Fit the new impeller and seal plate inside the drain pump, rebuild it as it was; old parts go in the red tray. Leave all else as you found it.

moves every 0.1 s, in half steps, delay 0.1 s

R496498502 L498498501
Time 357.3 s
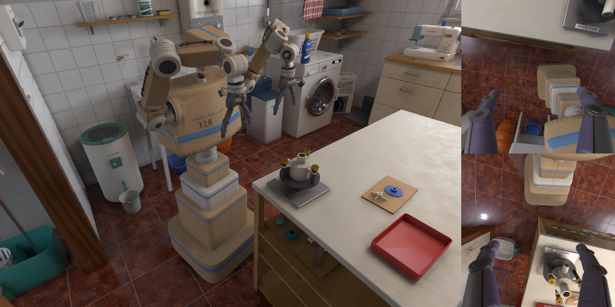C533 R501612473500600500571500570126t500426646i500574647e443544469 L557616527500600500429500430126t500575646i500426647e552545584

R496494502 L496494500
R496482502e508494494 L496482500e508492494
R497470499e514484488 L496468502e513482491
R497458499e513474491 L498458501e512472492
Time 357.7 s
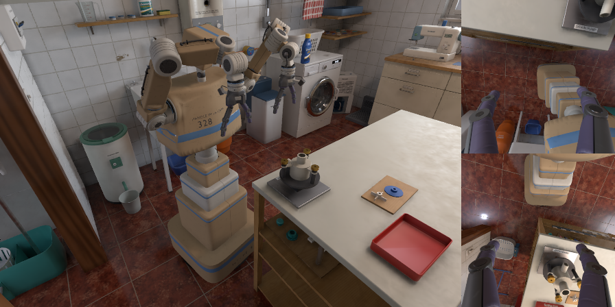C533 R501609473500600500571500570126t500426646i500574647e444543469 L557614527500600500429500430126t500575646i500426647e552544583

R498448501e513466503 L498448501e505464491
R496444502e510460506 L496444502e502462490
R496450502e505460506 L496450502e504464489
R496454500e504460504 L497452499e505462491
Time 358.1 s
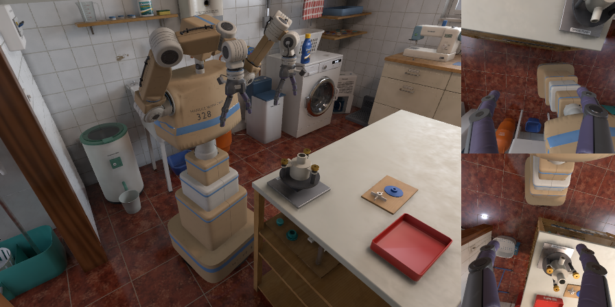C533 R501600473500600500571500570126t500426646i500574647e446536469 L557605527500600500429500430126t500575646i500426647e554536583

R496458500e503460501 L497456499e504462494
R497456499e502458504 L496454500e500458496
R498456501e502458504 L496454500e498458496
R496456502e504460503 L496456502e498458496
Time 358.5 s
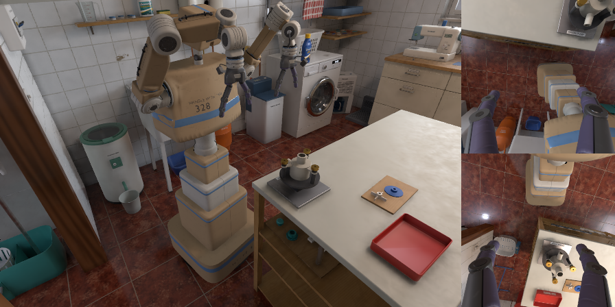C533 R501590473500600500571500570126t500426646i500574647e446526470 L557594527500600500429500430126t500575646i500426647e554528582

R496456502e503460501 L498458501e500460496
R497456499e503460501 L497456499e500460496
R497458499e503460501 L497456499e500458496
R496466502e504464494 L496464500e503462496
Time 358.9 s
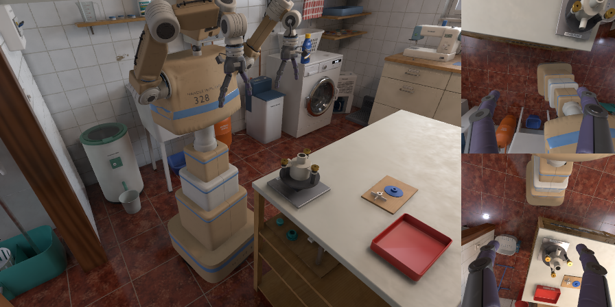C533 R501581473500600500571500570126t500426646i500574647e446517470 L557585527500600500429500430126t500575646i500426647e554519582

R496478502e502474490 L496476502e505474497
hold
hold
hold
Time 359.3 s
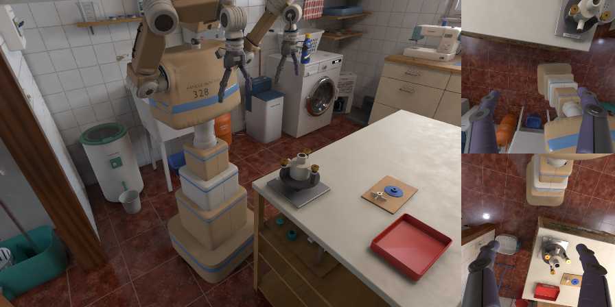C533 R501577473500600500571500570126t500426646i500574647e446511469 L557581527500600500429500430126t500575646i500426647e555513582

hold
R496496500
E503504
L497498499 E517524
E536552
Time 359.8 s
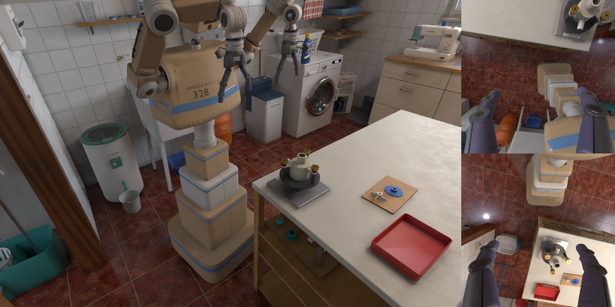C533 R501577473500600500571500570126t500426646i500574647e446511469 L557581527500600500429500430126t500575646i500426647e555513582

E552574
E554577
E540557
hold
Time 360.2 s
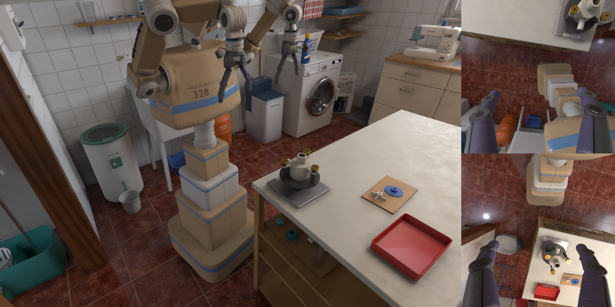C533 R501577473500600500571500570126t500426646i500574647e446511469 L557581527500600500429500430126t500575646i500426647e555513582

hold
hold
hold
hold
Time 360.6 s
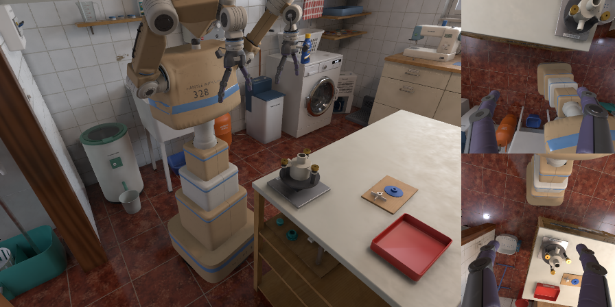C533 R501577473500600500571500570126t500426646i500574647e446511469 L557581527500600500429500430126t500575646i500426647e555513582

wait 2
B499501497
B497503491
B495505484
B494507476
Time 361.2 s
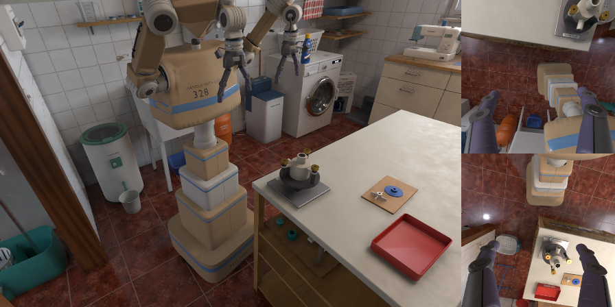C533 R500577473500600500572500569126t500426646i500574647e445511470 L557581526500600500428500431126t500575646i500426647e555513581

B492509469
B489511461
B487513455
B486515449
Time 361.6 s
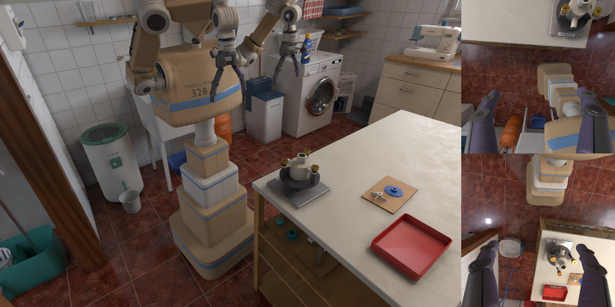C533 R495577474500600500577500564126t500426646i500574647e438511476 L556581523500600500423500436126t500575646i500426647e558513578

B484518443
B482520436
B481521433
B480522427
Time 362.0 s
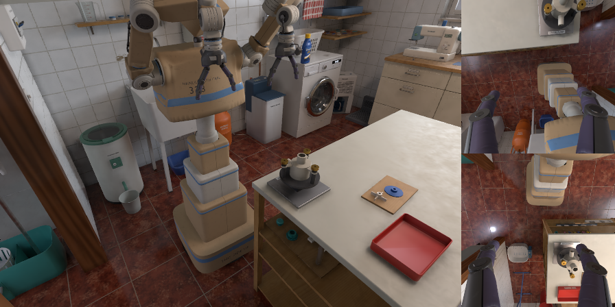C533 R483577478500600500586500551126t500426646i500574647e427511490 L551581518500600500414500449126t500575646i500426647e562513570

B480523425
B478525420
B477526417
B477526415
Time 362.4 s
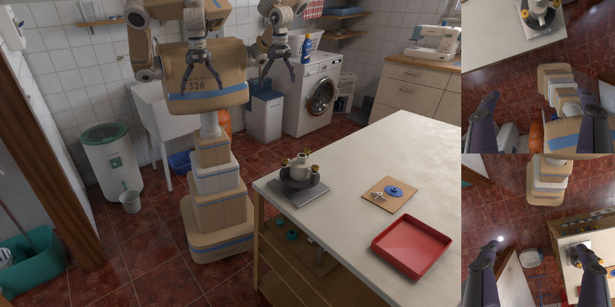C533 R467577488500600500596500528126t500426646i500574647e417511511 L543581510500600500404500472126t500575646i500426647e566513559

B477526416
B477527414
B478526416
B477526415
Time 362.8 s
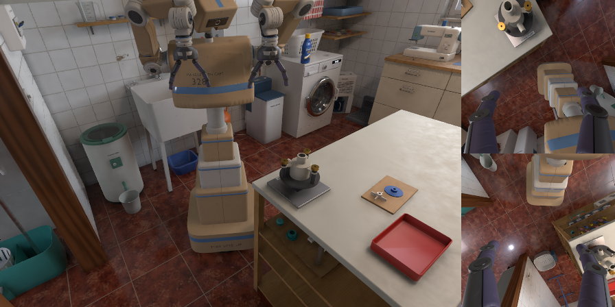C533 R454577503500600500600500503126t500426646i500574647e411511537 L532581504500600500400500497126t500575646i500426647e567513546

B478525419
B478525419
B479524424
B479523425
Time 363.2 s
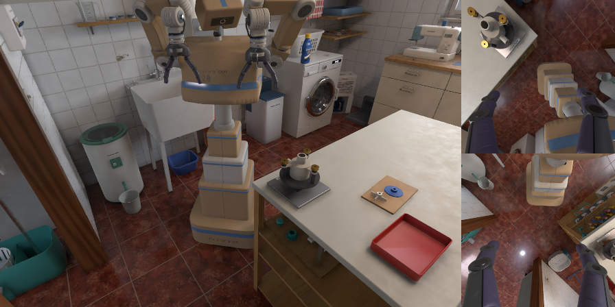C533 R445577519500600500598500479126t500426646i500574647e412511563 L521581502500600500402500521126t500575646i500426647e565513533

B481522429
B482520434
B483519439
B485516447
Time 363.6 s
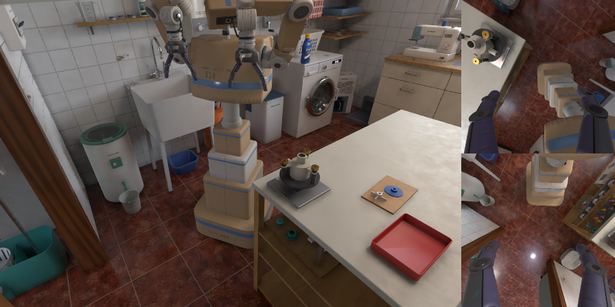C533 R441577535500600500591500458126t500426646i500574647e417511585 L511581501500600500409500542126t500575646i500426647e561513523

B487514452
B489512459
B490511465
B492508473
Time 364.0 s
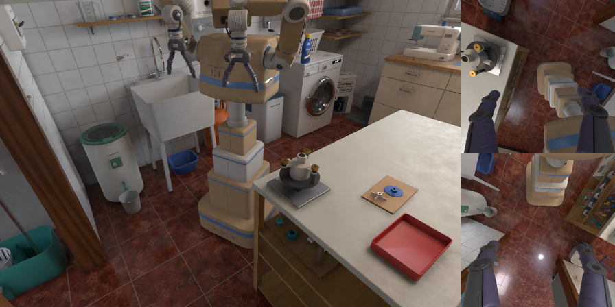C533 R439577546500600500584500445126t500426646i500574647e424512599 L505581502500600500416500555126t500575646i500426647e557513517

B494506480
B497504488
hold
hold
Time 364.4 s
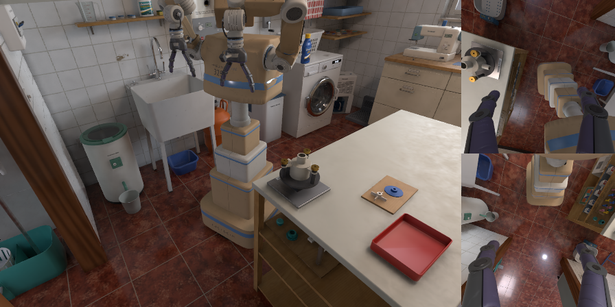C533 R440577551500600500580500440126t500426646i500574647e428511605 L502581503500600500420500560126t500575646i500426647e555513514

hold
hold
hold
L500498504
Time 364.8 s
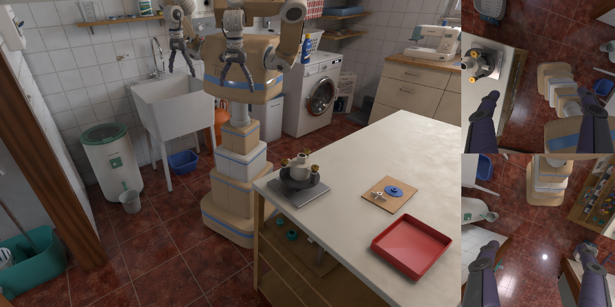C533 R440577551500600500580500440126t500426646i500574647e428511605 L502581503500600500420500560126t500575646i500426647e555513514

L498500504502500500500
L494506506506502502500
L492510508510502503500
L491514510512504507500e502526470
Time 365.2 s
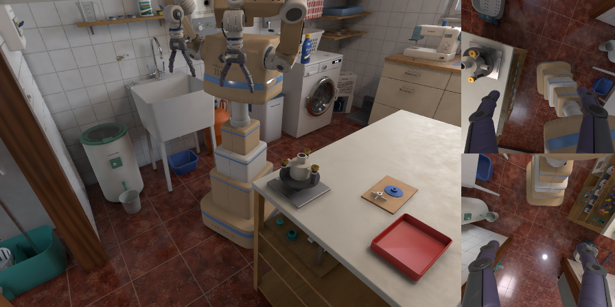C533 R440577551500600500580500440126t500426646i500574647e428511605 L501582503500600502420498560126t500575646i500426647e555514513

L489518513516504509500e504534462
L487522513521504511500e504540458
L485526513525502513500e506546456
L485528513529502515500e510556453
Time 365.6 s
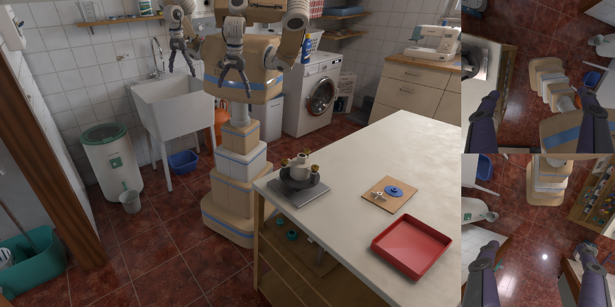C533 R440577551500600500580500440126t500426646i500574647e428511605 L499586506494599514422487561126t500575646i500426647e557520506

L485528513531500516500e514564451
L486528509531498518500e520570453
L490530506533494520500e528578455
L494530500535490520500e534588458
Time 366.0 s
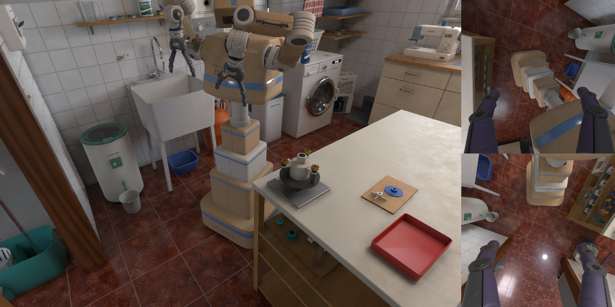C533 R440577551500600500580500440126t500426646i500574647e428511605 L495592508483592535425465556126t500575646i500426647e560533496

L500530492535486520500e540590466
L505532484535482520500e549594474
L513534475533476520500e559594483
L524536467529472519500e562588497
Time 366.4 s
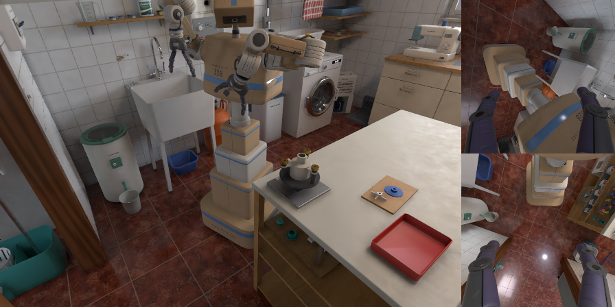C533 R440577551500600500580500440126t500426646i500574647e427511605 L494599506466576555428441536126t500575646i500426647e569552489

L536540460527468517500e569582511
L550546453525464513500e575572520
L563548447518460509500e582558528
L579552442514456503500e584548540
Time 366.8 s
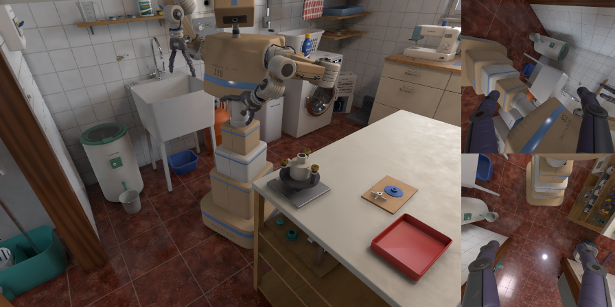C533 R440577551500600500580500440126t500426646i500574647e427511605 L501608497444559558431428506126t500575646i500426647e585570490

L595550443510456497500e582528546
L607546445506458494500e575510552
L618540448499458488500e573494552
L626534452495460482500e565476555
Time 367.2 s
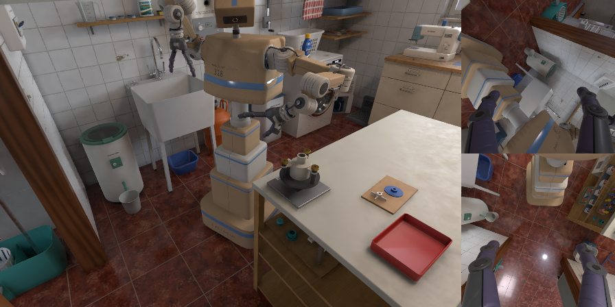C533 R440577551500600500580500440126t500426646i500574647e427511605 L521619483428555542434428478126t500575646i500426647e603576501

L628522460493466476500
L628508462489470471500e540446544
L621496468486476469500e526436537
L611486472484484465500e511426527
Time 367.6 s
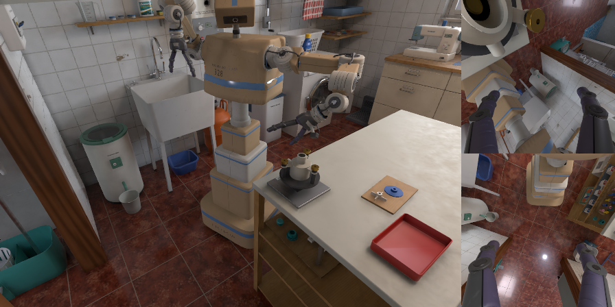C533 R440577551500600500580500440126t500426646i500574647e427512605 L545624473428565522432436465126t500575646i500426647e616567512

L599476475484490463500e497422518
L583470476484496463500e484422509
L565464477486502465500e472424499
L547462476486506465500e460424492
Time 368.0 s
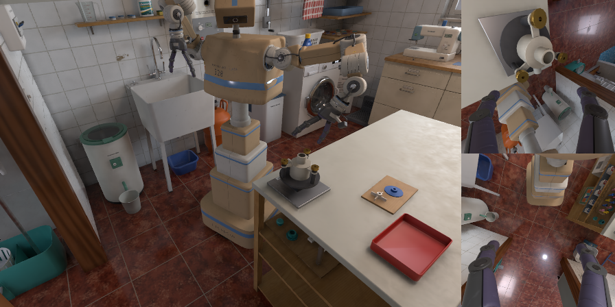C533 R440577551500600500580500440126t500426646i500574647e427512605 L570621465448585505420453464126t500575646i500426647e616551517

L529462477488510467500e451434484
L511466477490514468500
L499470478492516470500
L487476479493518472500
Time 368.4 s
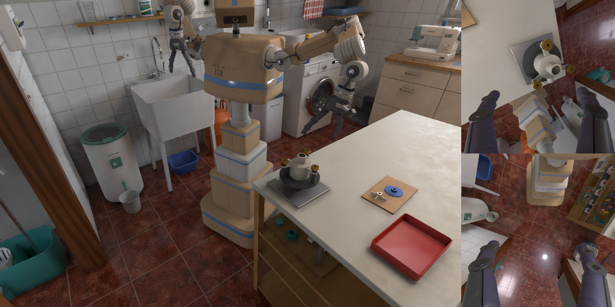C533 R440577551500600500580500440126t500426646i500574647e427512605 L578615459468595500409469472126t500575646i500426647e607536515

L477484481495518476500
L471488483495520480500
L469494488497518482500
L468498492499518486500
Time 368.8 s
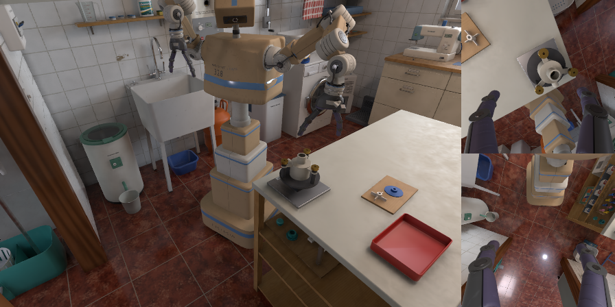C533 R440577551500600500580500440126t500426646i500574647e427512605 L574611454488599499401488487126t500575646i500426647e594528510

L470500494499516488500e459500476
L474500495499512490500
L478502499500510494500
L484502501500508496500
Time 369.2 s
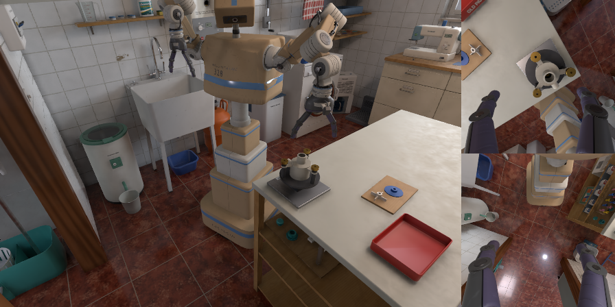C533 R440577551500600500580500440126t500426646i500574647e427511605 L568611451498600500400498499126t500575646i500426647e585527506

L490500503
hold
hold
L500496504500500500500
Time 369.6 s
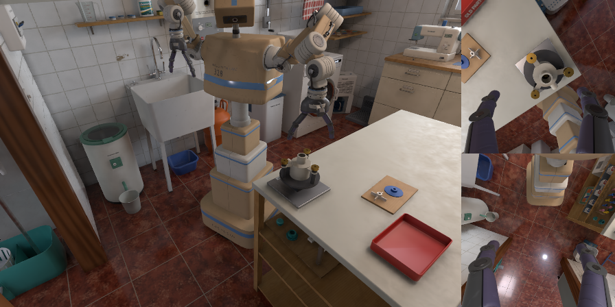C533 R440577551500600500580500440126t500426646i500574647e427511605 L566612451500600500400500503126t500575646i500426647e582527505

hold
L500498504500502500500t500496500i500505500
L502504496500508500500t500488500i500512500
L505514486500514500500t500488500i500512500
L507520480500520500500t500490500i500511500
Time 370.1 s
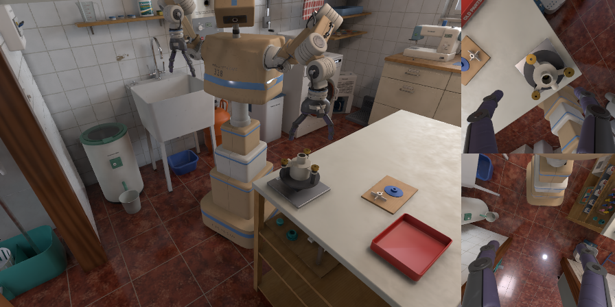C533 R440577551500600500580500440126t500426646i500574647e427511605 L566613450500600500400500507115t500566646i500435647e581527504

L507520476498526500500t500493500i500511500
L507520478498528500500t500495500i500511500
L507520478500530500500t500495500i500511500
L505520480500532500500t500494500i500511500
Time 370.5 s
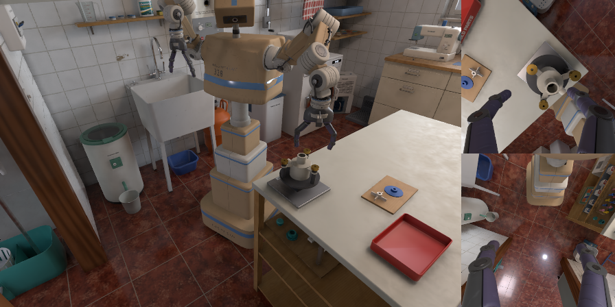C533 R440577551500600500580500440126t500426646i500574647e427511605 L568618445500600500403500523095t500558646i500446647e578531500

L505522480498532500500t500493500i500511500
L505524482498528500500t500492500i500511500
L505528486498528500500t500492500i500512500
L503528490498524500500t500492500i500512500
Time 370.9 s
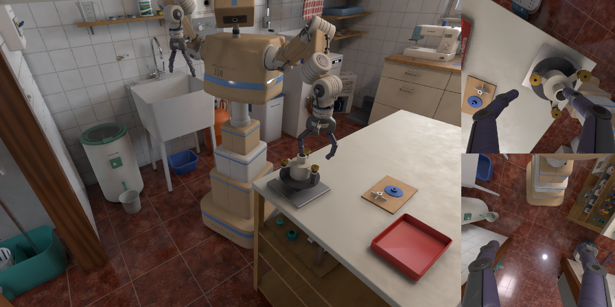C533 R440577551500600500580500440126t500426646i500574647e427511605 L569624439500600501412500547071t500548646i500460647e574535497

L502524496498518500500t500492500i500506500
L500514500500510500500t500492500i500506500
Lt500489500
L500498504t500492500i500501500
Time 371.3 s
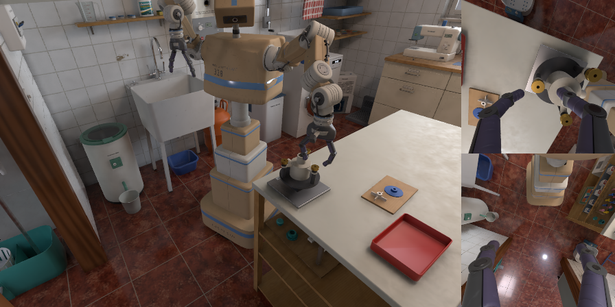C533 R440577551500600500580500440126t500426646i500574647e427511605 L569629438500600501417500557052t500538646i500470647e573538495

L500496504498500500500t500489498i500518495
Lt500496500i500501500
Lt500487497i500517495
Lt500501501i500493502
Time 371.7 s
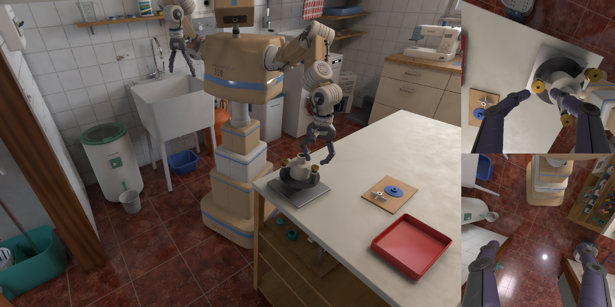C533 R440577551500600500580500440126t500426646i500574647e427511605 L569629438500600500418500557032t500528646i500479645e573538495

hold
L500496506
L498494508t500502500
Li500498500
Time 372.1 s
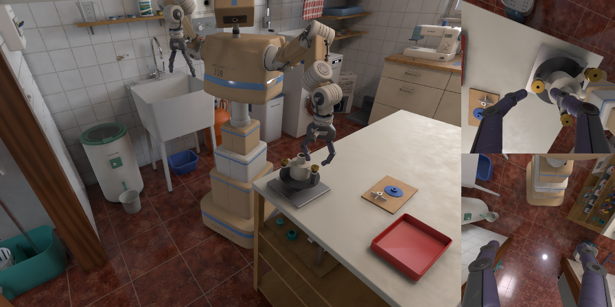C533 R440577551500600500580500440126t500426646i500574647e427511605 L569629438500600500418500557038t500529646i500474647e573538495

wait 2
Lt500499500i500501500
L500508502t500496499i500506498
L500520502t500488497i500518495
L500524502t500495499i500508498
